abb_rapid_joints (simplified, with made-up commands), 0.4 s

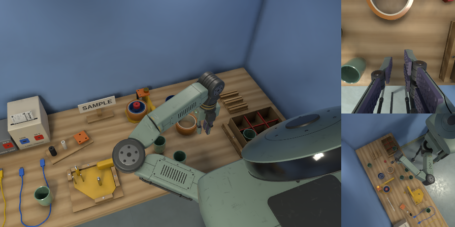R joints -60 103 68 129 66 98 -72, 562 -43 124, 0 -1 -100, -1 -100 1, 20. Torso joints 589. Base. Camera -33 351 1031, 60 -25 -76, -36 -93 3
MoveAbsJ [-60.4,102.8,67.6,128.6,65.5,98.4,-72.0], v10, fine, tool0;
g_MoveTo 20.0;
Set_torso [589.3];
Set_base [0.0,0.0,0.0];

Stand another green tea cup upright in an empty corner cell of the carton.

MoveAbsJ [-72.9,102.8,70.1,124.2,68.0,98.7,-54.7], v300, fine, tool0;
Set_torso [590.1];
